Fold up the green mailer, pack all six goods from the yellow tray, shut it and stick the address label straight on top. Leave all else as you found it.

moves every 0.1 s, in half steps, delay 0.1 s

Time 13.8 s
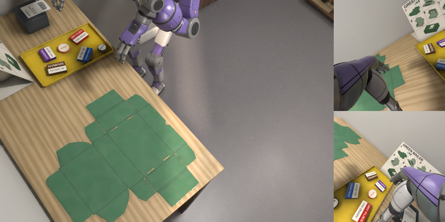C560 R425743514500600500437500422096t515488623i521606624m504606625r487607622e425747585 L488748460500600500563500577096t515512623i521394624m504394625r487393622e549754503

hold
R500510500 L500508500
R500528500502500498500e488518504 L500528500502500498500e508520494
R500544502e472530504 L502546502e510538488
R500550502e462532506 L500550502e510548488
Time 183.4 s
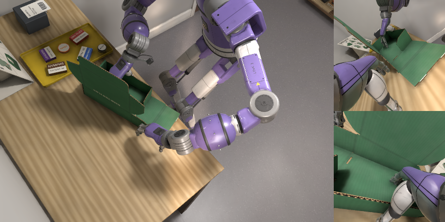C560 R482795449503600502424503435096t516492622i521604625m504607625r488607622e491764538 L517789382486599501573511432093t515507624i521399625m504399626r487399621e603714382

Rt499500500 L496500504510476492500
L496500504506486494500
L498500500
hold
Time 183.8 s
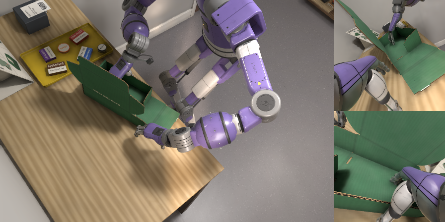C560 R482795449503600502424503435096t515492622i521604625m504607625r488607622e491764538 L517789383491599505583510445094t514508624i521399625m504399625r487399621e604713383

hold
hold
Rm501486502
Rt501500500
hold
L500502500
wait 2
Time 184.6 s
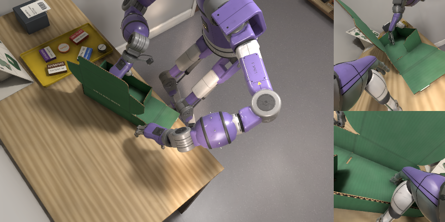C560 R482795449503600502424503435096t516491622i521604625m504606625r488607622e491764538 L517789383491599505583510445094t514508624i521399625m504399625r487399621e604713383

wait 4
Rm500487503
hold
hold
L500502502
Rm501488502 L506502524500496500500
L512502546500492500500
L516500552
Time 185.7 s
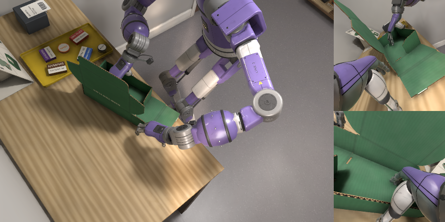C560 R482795449503600501424503435096t516491622i521604625m504606626r488607622e491764538 L518789387491599505584510447094t514508624i521399625m504399625r487399621e605712383

L514500546
L508506548492500504500
Rm500489501 L500508554484500508500
L488506554482500512500
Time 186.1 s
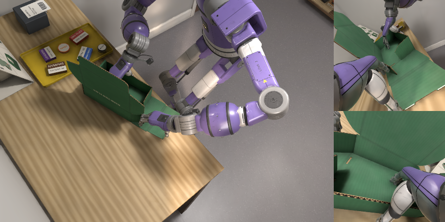C560 R482795449502600501424503435096t516491622i521604625m504606626r488607622e491764538 L521789398489599500585510448094t514508624i521399625m504399625r487399621e610710384

L480506552482500512500
L470506550484502510500
L456506550484502510500m501500500e464520490
L454504540484500510500e460524492
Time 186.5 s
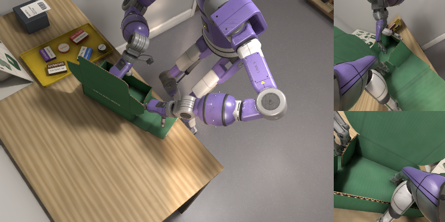C560 R482795449503600502424503435096t516491622i521604625m504606625r488607622e491764538 L516791409481597488584510446094t515508624i521399625m503399626r487399621e609712384

L470500520r500499500
Rm500489502 L492502504498500502500r500498500
hold
Lr500498500
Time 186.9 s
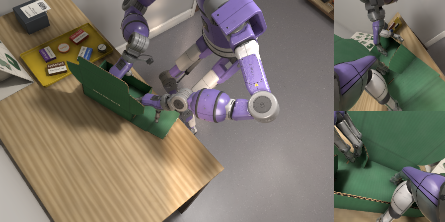C560 R482795449503600502424503435096t516491622i521604625m504606625r488607622e491764538 L511791413477596482584510446094t515508624i521399625m504399626r488399622e603715383

L498502498r500498500
hold
hold
Rm501490502
